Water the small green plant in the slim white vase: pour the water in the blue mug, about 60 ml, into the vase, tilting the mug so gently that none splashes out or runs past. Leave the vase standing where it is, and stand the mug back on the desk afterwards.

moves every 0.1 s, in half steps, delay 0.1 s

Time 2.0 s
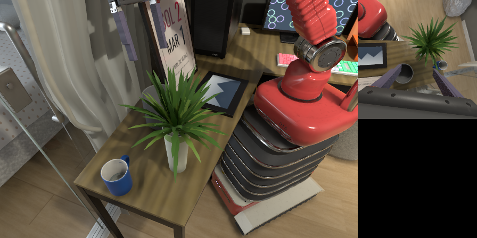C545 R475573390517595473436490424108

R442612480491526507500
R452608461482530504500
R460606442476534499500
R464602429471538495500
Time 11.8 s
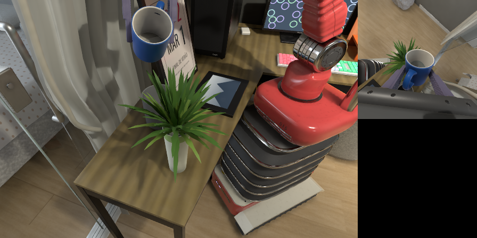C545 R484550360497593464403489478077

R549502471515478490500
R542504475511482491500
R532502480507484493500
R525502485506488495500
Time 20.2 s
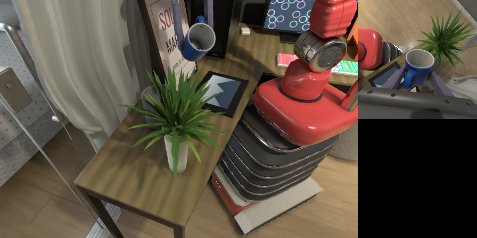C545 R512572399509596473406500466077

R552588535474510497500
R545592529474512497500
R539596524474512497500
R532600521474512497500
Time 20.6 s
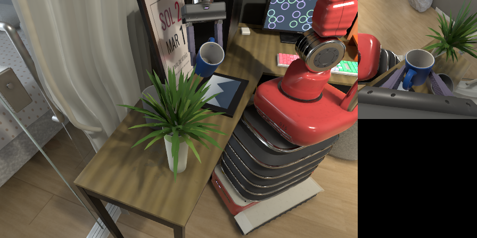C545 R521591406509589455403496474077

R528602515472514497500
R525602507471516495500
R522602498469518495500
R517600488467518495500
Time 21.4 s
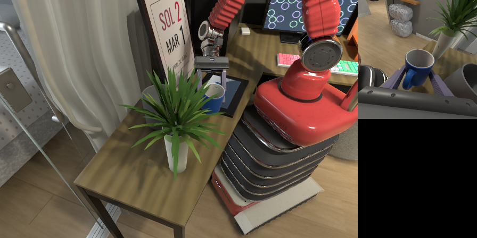C545 R528631403497561420400496501077

R488560461479514496500
R491554477488508499500
R497542490
R500532496
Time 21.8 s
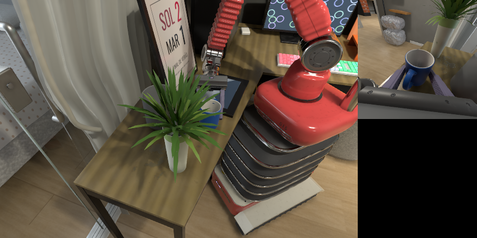C545 R526644396491550414401500510077

R500522500
R500516500
hold
R500500500
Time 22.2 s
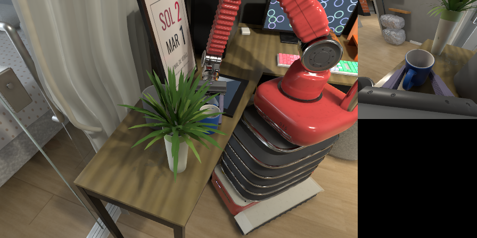C545 R526649396491550414401500510077

hold
hold
R500498500500500500500
hold
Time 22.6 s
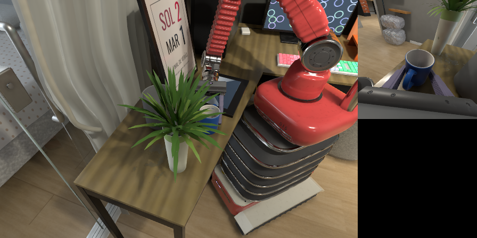C545 R526649396491550414401500510077

R500500500500500500531
hold
hold
hold
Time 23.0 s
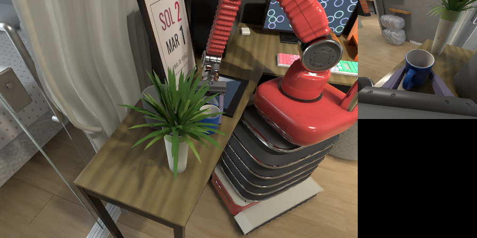C545 R526649396491550414401500510077

hold
hold
hold
hold
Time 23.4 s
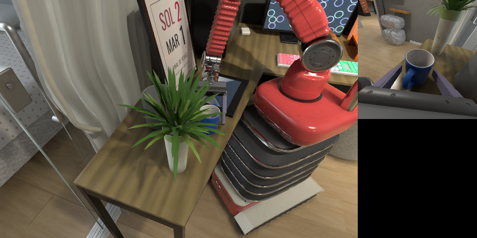C545 R526649396491550414401500510108

R503492508
R505482524502500500500
R504472540508500499500
R506464552516500498500
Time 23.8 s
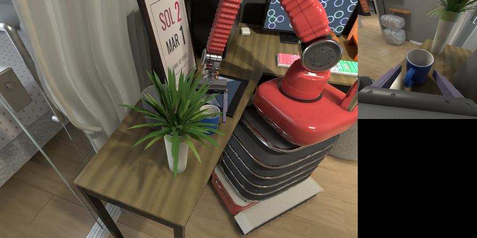C545 R527647399491551414401500510108

R506456558526500497500
R507450564532500497500
R507448562530500497500
R506450554524500495500
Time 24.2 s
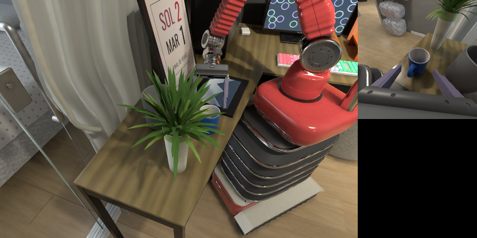C545 R528638411492565425401499510108

R505456544518500496500
R506462534514498499500
R505472524508498499500
R501484512
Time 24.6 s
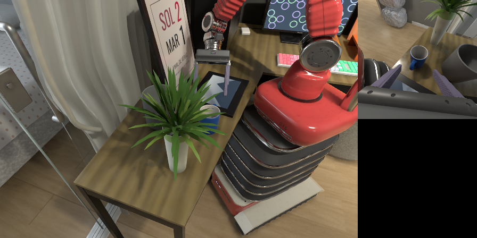C545 R529630419493574433401500510108

hold
hold
hold
hold
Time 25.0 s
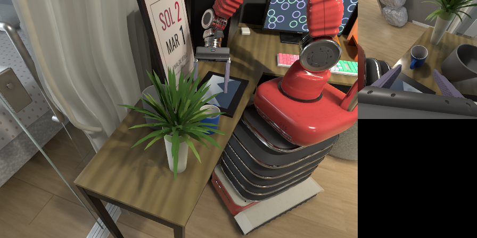C545 R529629420493574433400500510108

hold
hold
hold
hold
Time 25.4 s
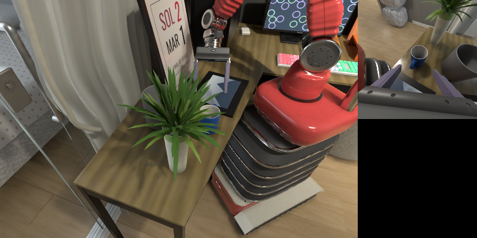C545 R529629420493574433400500510108

hold
hold
hold
hold
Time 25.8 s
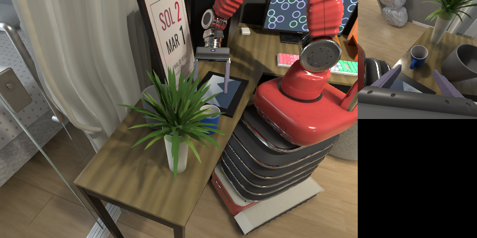C545 R529629420493574433400500510108

hold
hold
hold
hold
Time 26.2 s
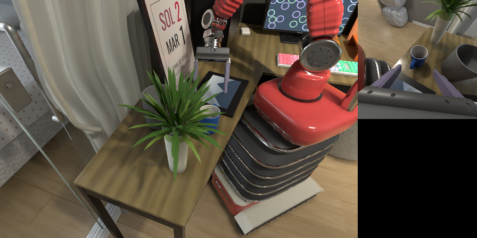C545 R529629420493574433400500510108

done
